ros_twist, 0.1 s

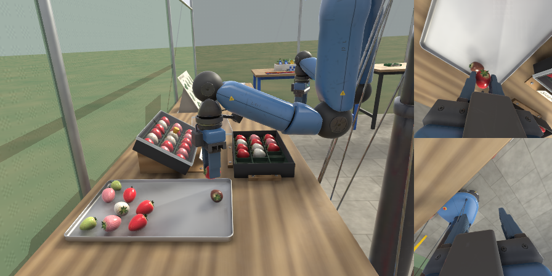R 308 -383 90, -1 0 -100, 1 -100 0, 71. L 326 377 89, 0 1 -100, 82 -57 0, 32. Base. Camera -52 935 421, 54 -77 -34, -83 -55 -5

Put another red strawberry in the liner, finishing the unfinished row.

right_twist: {linear: {x: 0.000, y: 0.000, z: 0.000}, angular: {x: 0.00, y: 0.00, z: 0.00}}
right_gripper: {position: 0.071}
left_twist: {linear: {x: -0.054, y: -0.281, z: 0.010}, angular: {x: 0.00, y: -0.05, z: -0.39}}
left_gripper: {position: 0.031}
cmd_vel: {linear: {x: 0.000, y: 0.000}, angular: {z: 0.00}}
